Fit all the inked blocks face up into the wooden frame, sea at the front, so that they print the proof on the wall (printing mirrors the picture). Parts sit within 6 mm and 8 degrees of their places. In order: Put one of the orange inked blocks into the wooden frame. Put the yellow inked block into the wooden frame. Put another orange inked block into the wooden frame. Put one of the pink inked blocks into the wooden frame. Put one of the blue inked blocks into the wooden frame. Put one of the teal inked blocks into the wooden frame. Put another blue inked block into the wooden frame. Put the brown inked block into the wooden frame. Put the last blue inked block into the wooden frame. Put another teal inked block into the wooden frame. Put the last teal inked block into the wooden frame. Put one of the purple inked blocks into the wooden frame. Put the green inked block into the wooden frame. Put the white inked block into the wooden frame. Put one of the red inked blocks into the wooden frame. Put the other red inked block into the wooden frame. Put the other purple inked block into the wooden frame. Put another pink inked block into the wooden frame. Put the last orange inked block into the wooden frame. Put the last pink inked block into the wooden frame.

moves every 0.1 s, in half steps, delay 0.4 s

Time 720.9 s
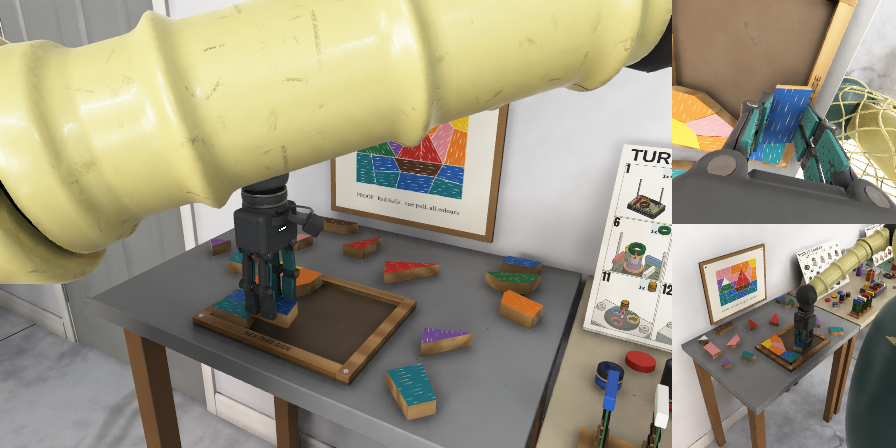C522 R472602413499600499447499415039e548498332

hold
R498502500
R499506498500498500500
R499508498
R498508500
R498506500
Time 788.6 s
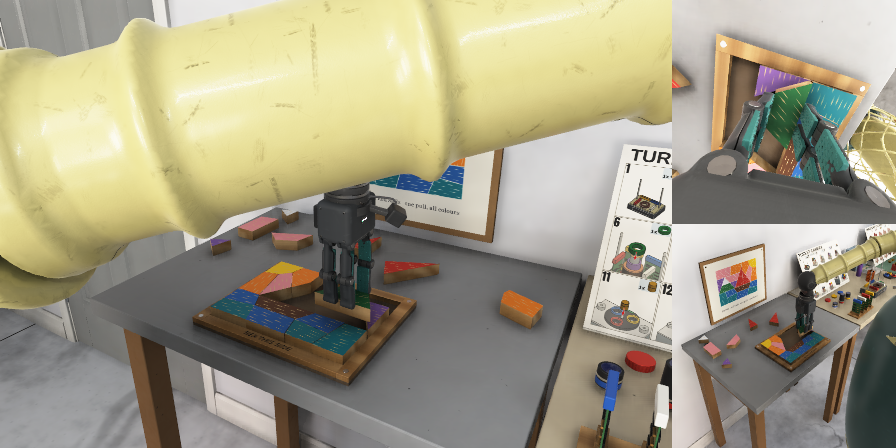C522 R500600416500600500448500415037e550500315

R498498500
hold
hold
hold
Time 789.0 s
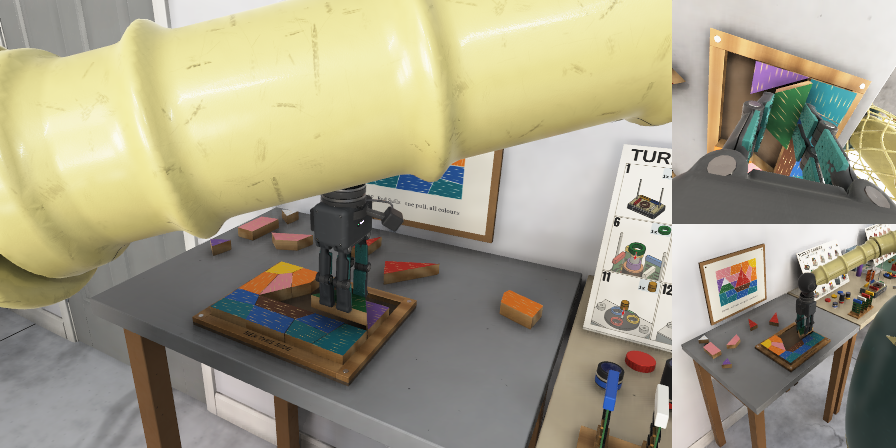C522 R499601416499600500447500415037e550500315

R498500500498498500500
R498504500
R498506500500498500500
R498506500
R500504500
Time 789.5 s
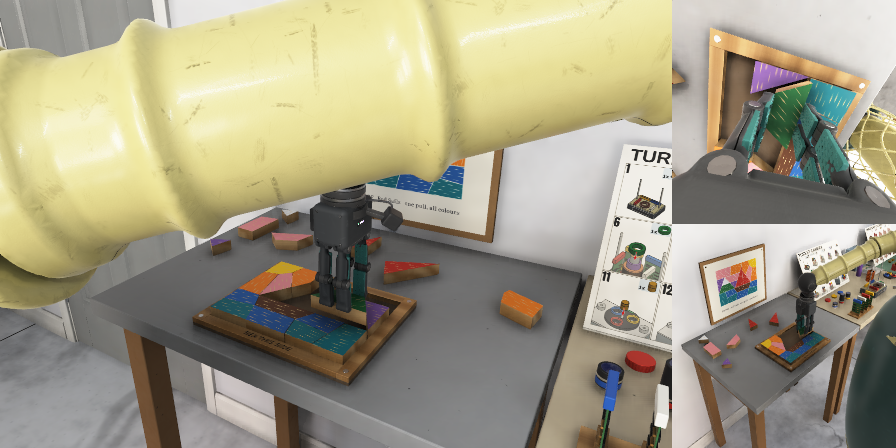C522 R499601416499600499448499415037e550500316

R500504502
R498506500
R499508498
R499510496
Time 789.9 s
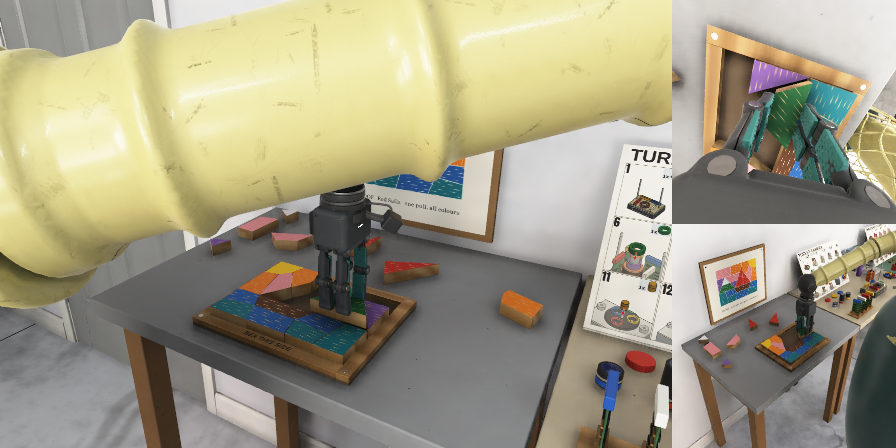C522 R499602415499600499449499414037e550501316

R499510496
R499508498
R498506500
R500506500e502510500
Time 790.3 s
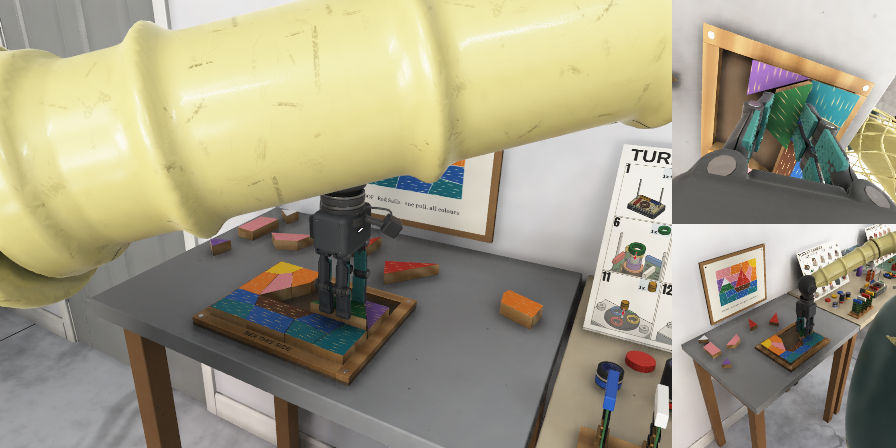C522 R499604415499600499449499414037e550501316

R500506500
hold
R498500500
hold
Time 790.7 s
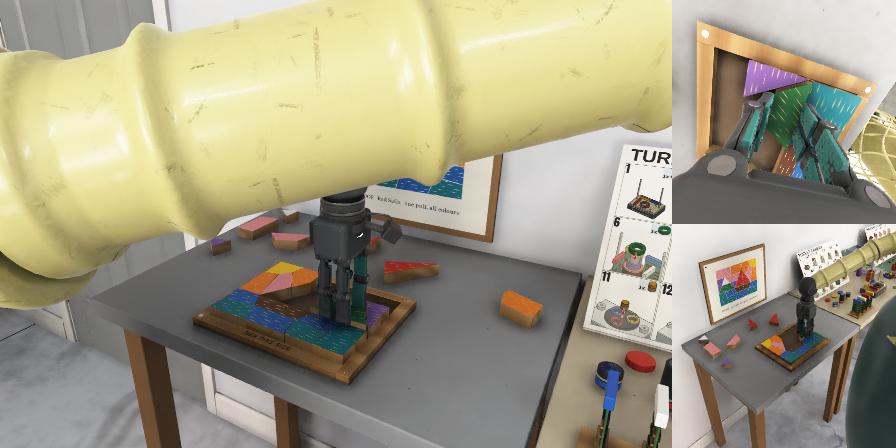C522 R499606415499600499448499414037e551502317

hold
hold
hold
R500500500
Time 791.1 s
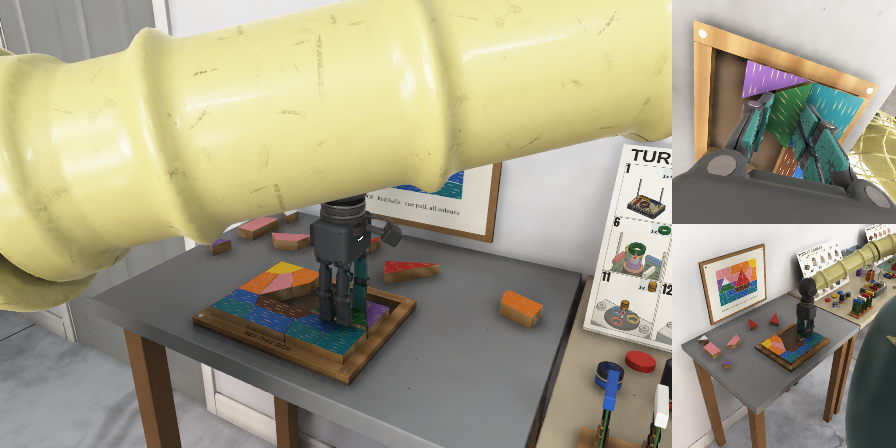C522 R499607415499600499448499414037e551503316

R502500500
hold
R500500500500502500514
R498500500500502500508
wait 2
R500496500
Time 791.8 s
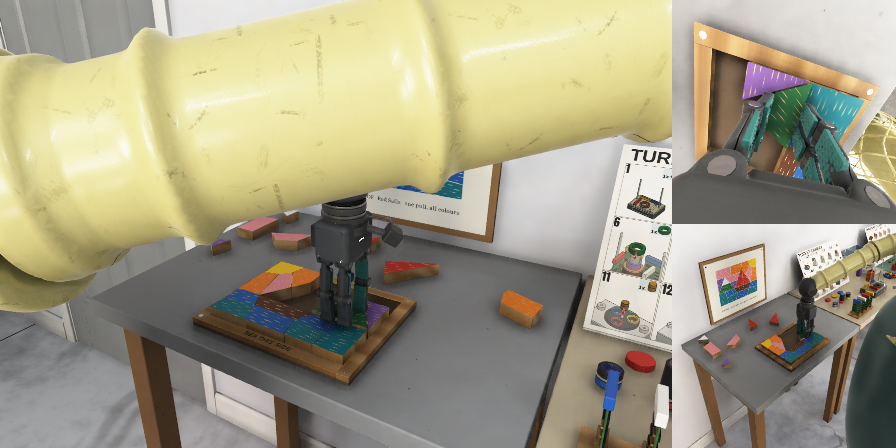C522 R500607415499600499448499415040e551503316

R500488502
R497476505
R492464523500502500500
R486458546500506500504
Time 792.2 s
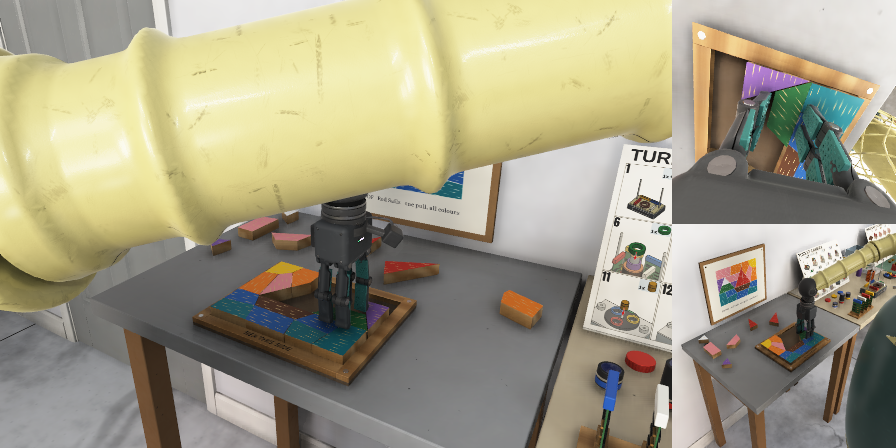C522 R499607415499600499448499415045e551503316

R478470579498510500500e486474581
R472486606498512500500e480480613
R467496617500514500500e471482625
R466498619502518500500e466486619
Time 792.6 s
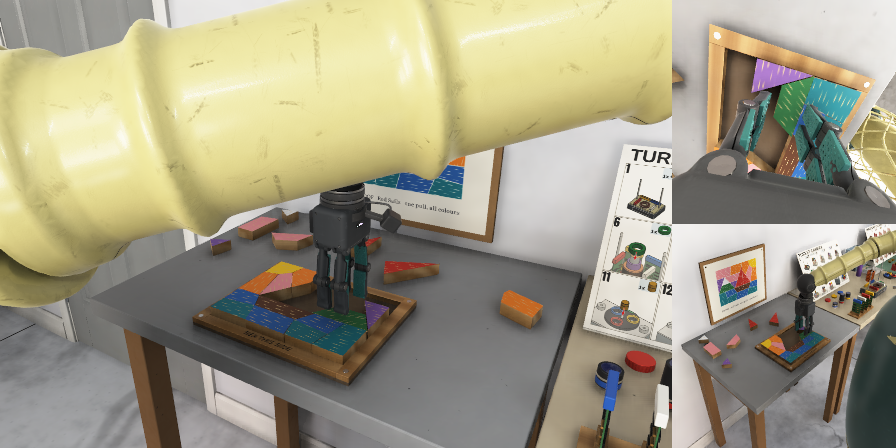C522 R498599422499600500445499416049e550499320

R466498619502520500500e463494616
R468498620502520500503e460500612
R468500620502522500500e455502608
R468500620502522500500e449506605
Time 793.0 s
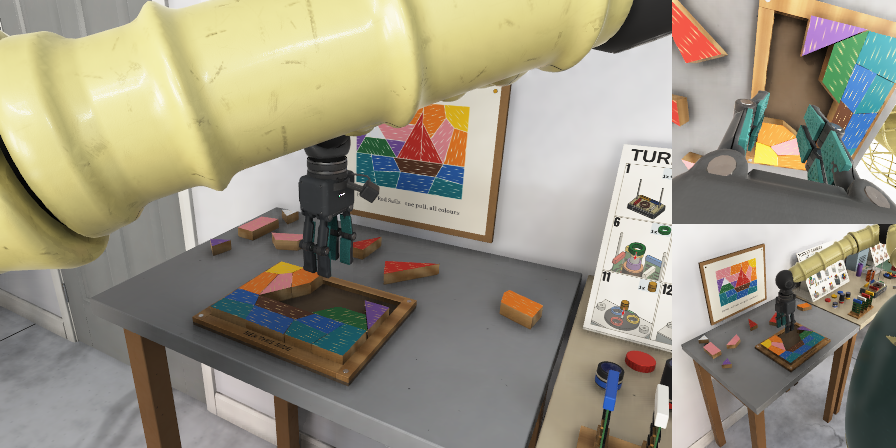C522 R492598444499600499437498423049e543495346

R468500620502522499500e446510602
R468500620502524499500e443512597
R468498620502524500500e437514598
R470498620502522499500e434520593
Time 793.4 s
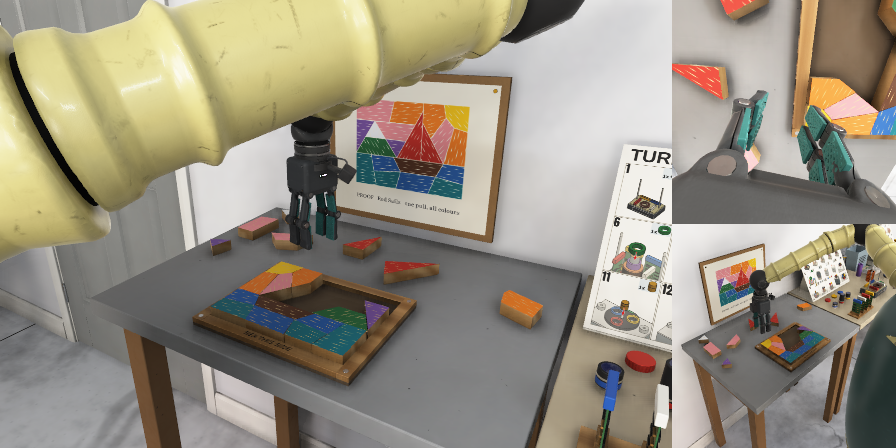C522 R485598471498600498425498434052e533495371

R470500620502520499500e430528590
R469500618502518499500e424530588
R469502616502518499500e419534587
R472502615502516499500
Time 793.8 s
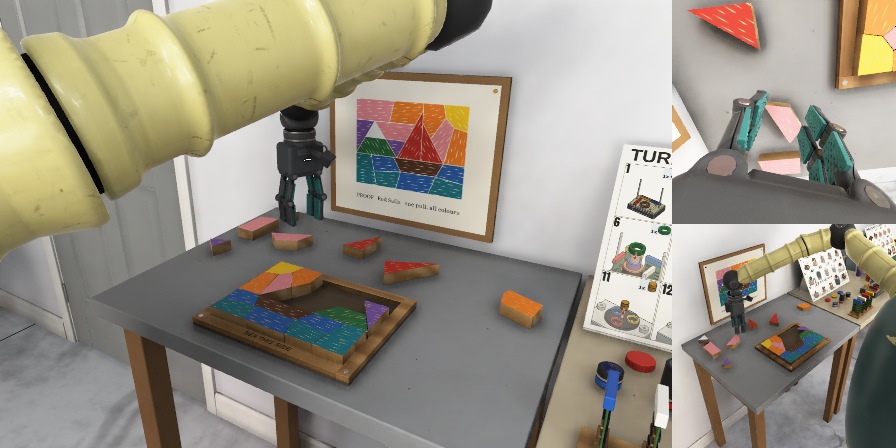C522 R477598501499600498414498449052e519499393

R475506599502512499500
R481510578502508499500
R490512549
R496514524502502499500
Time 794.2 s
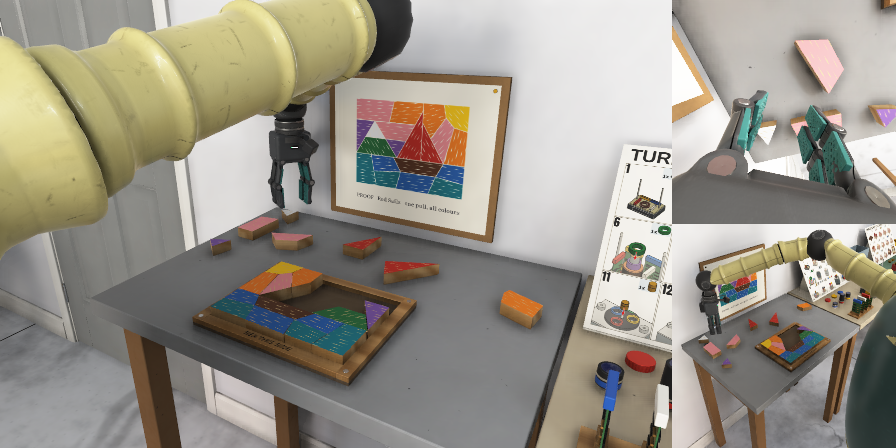C522 R471598523498600498409498459052e500506412

R500508508
R501504502
hold
hold
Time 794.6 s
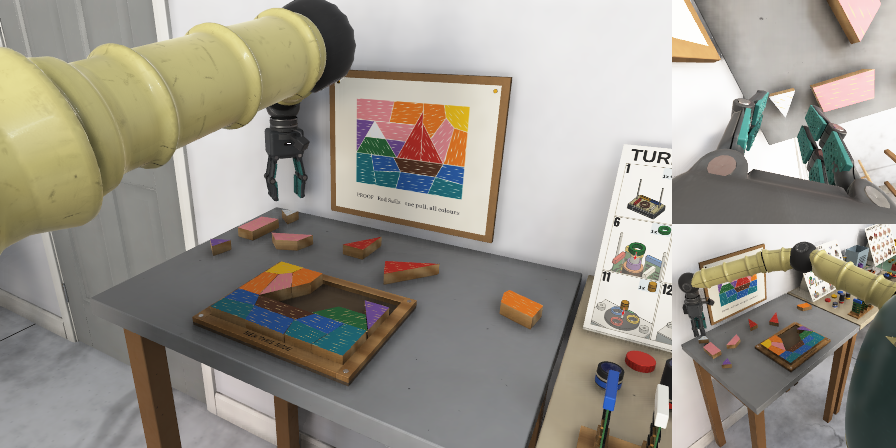C522 R467601535499600499407498463052e489513421

hold
hold
hold
hold
hold
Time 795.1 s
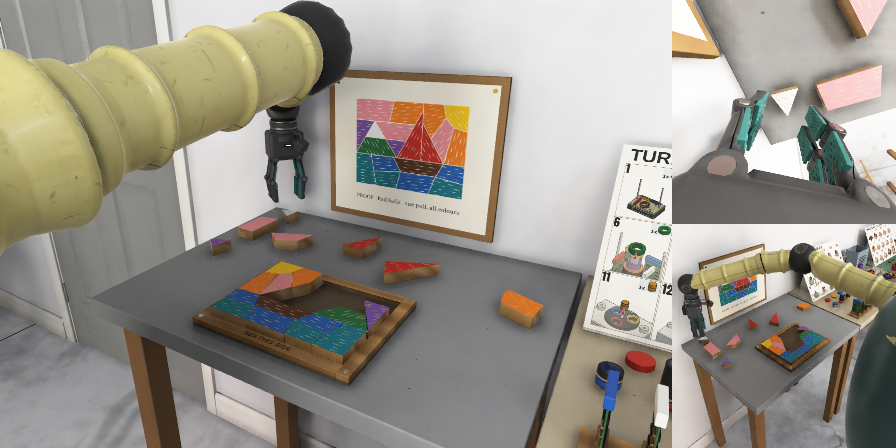C522 R468601535499600499407499463052e488513421

hold
R504504501
R508512502
R508522502
R506530501500502500500e501524502
R502528500
R500520500
R500514500
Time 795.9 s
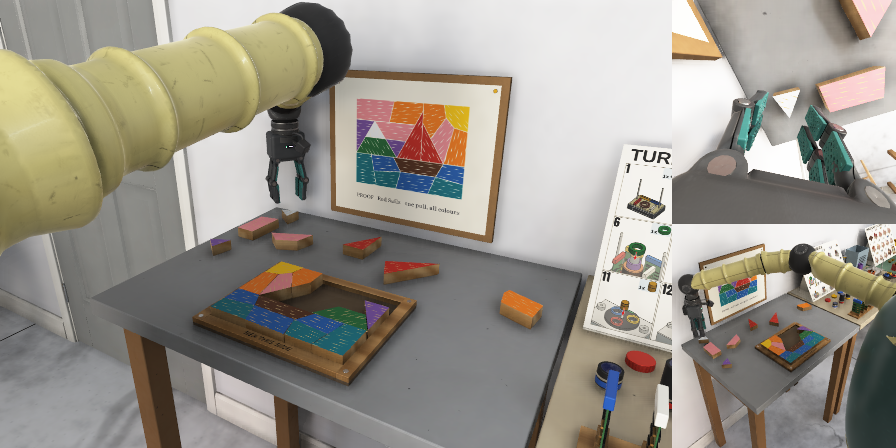C522 R469603536499600499407499463052e488515422

R500512500
R500508500
R500502500500500498478
hold
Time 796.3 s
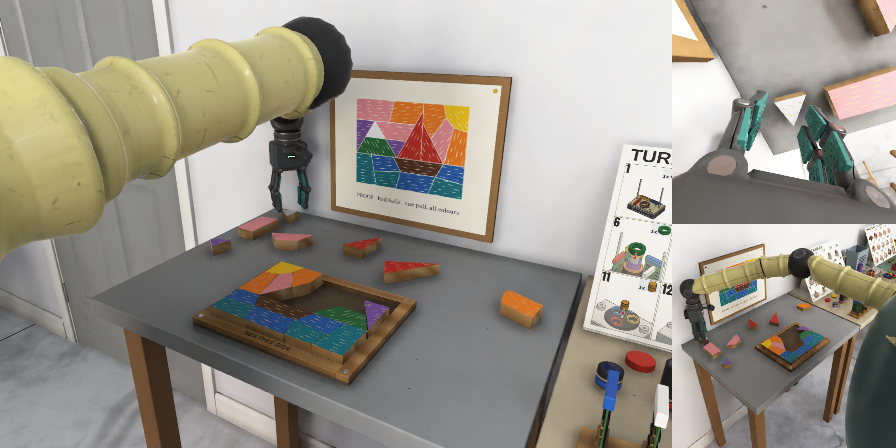C522 R469609536499600499407499464052e488518422

R498498500
hold
hold
hold
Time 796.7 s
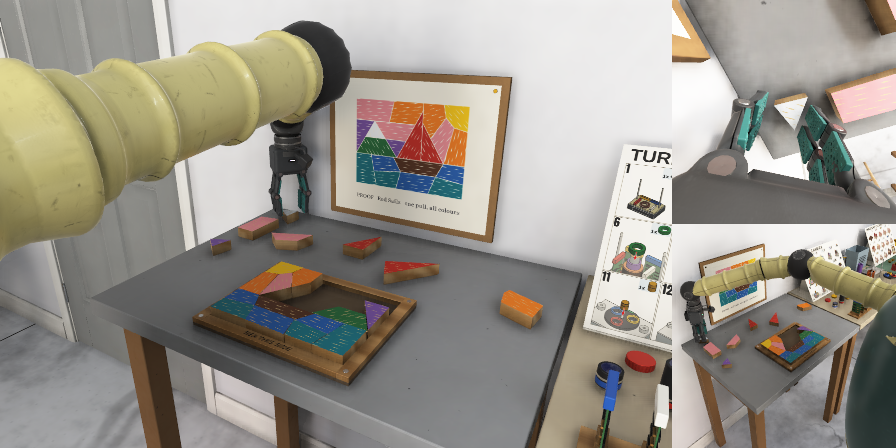C522 R469610536500600499407500464044e488518422

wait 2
R500490500
R500478498
R503460486500498500500
R508448469e536460472
R519456439500494502500e564452448
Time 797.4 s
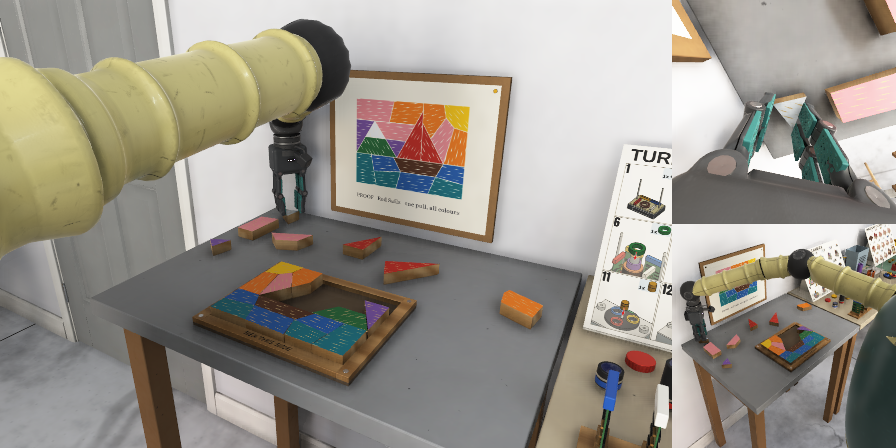C522 R469610536500600499407500464034e488518422

R527476408500488502500e586452429
R533488393500484502500e593458418
R534496387498482501500e587468414
R533500384498480501500e581474413
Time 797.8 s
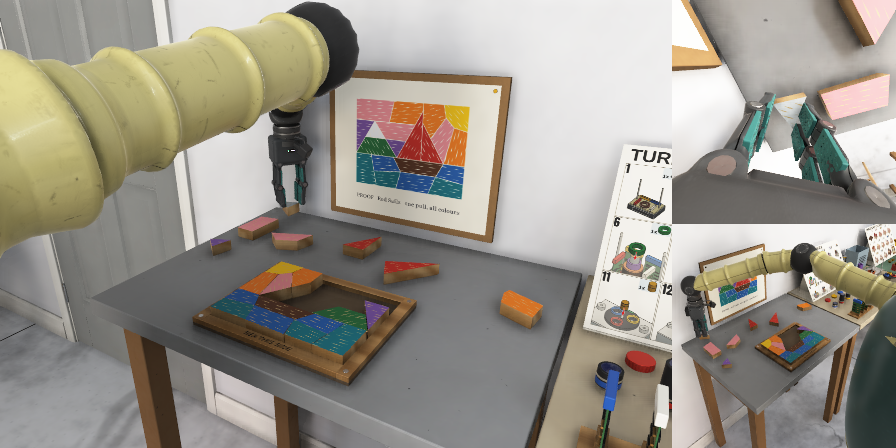C522 R470601531500600500407500463034e496509416

R533502384498478501500e573476413
R535500385498476501500e567478412
R535500385498476501500e564484409
R535500385498476500500e560488406
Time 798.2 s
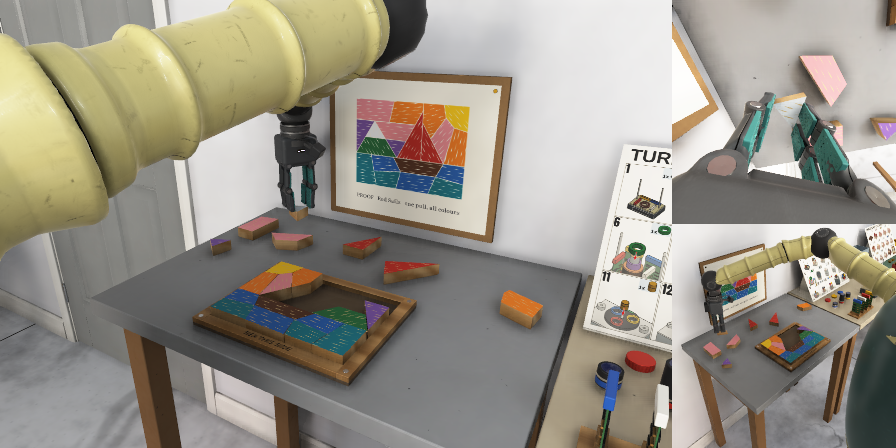C522 R479599504500600501414500450034e516501397

R532502386498476500500e557494403
R532500386498476501500e551494403
R535500385496476501500e548496399
R534500387498476500500e542500397
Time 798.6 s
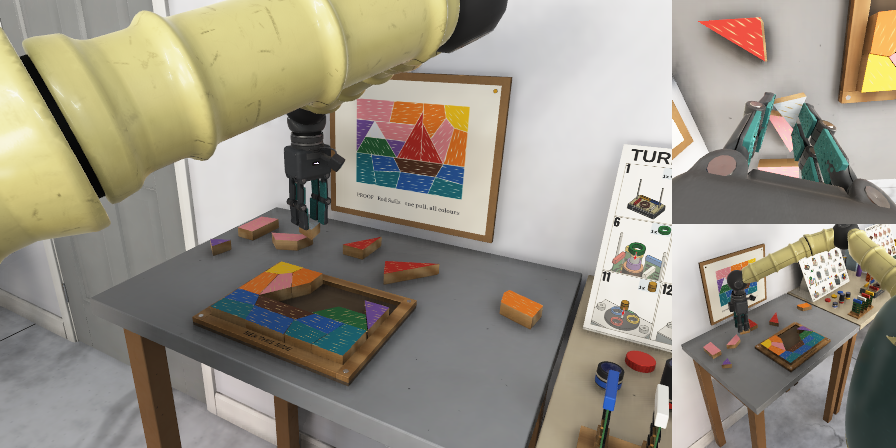C522 R485599482499600501423500437034e530497376

R532502386498478500500e539504392
R532502388498482501500e536508389
R532502395498484501500e531514390
R527504410498488500500
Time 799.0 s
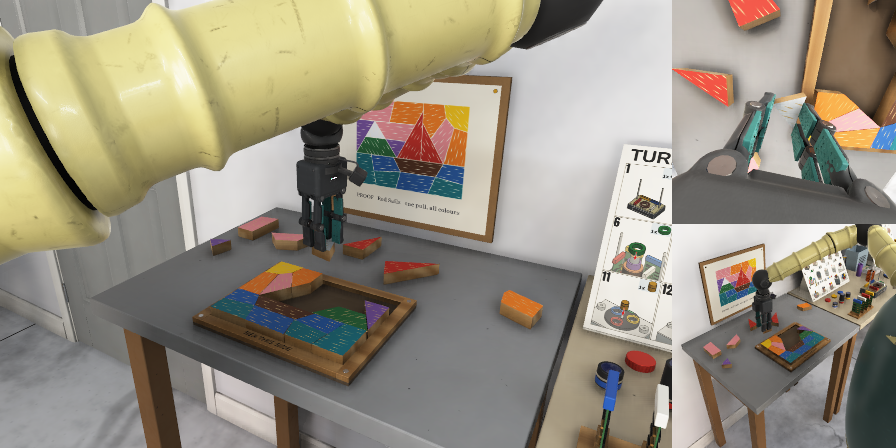C522 R494599454499600500437500422034e541496353

R522506427498492500500
R513506456
R505506479498498500500
R502506490
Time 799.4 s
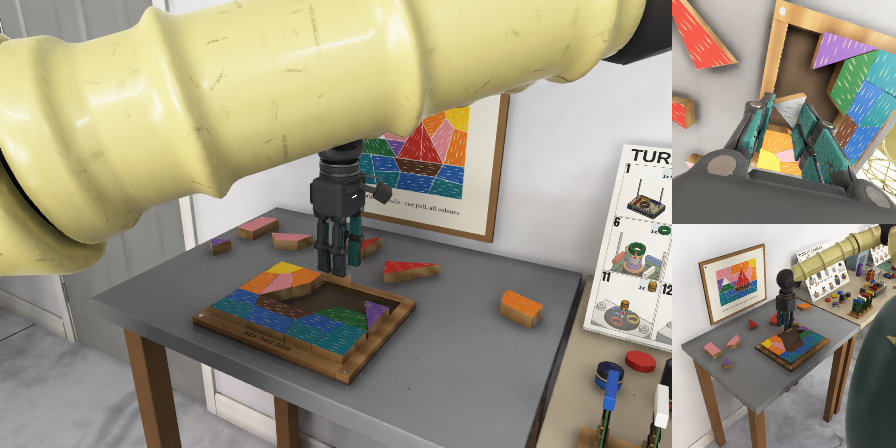C522 R500599434499600500446500416034e548498330

R501504496498500500500
R500500498
R500500498
hold
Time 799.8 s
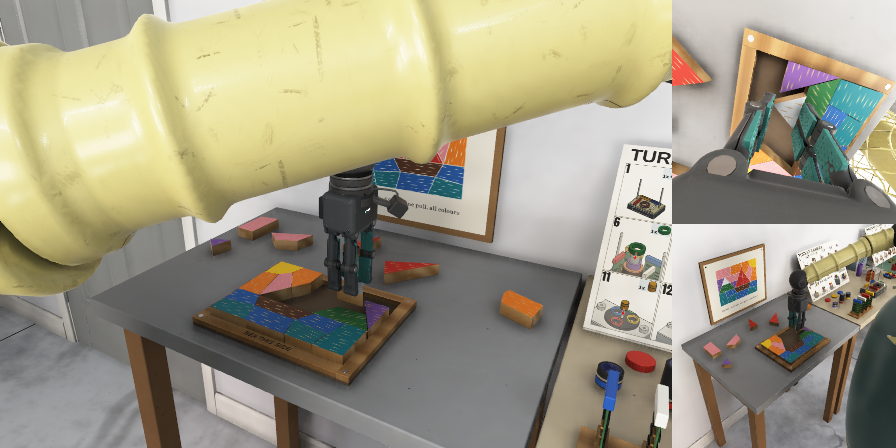C522 R502601425499600499449499414034e549499323

hold
hold
hold
R498500501
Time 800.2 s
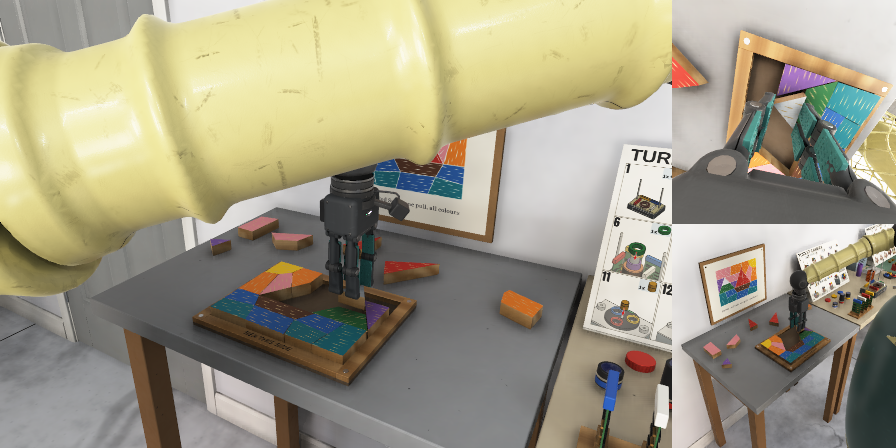C522 R503601424499600499449498414034e549499323

hold
R498498501
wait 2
R498500500
hold
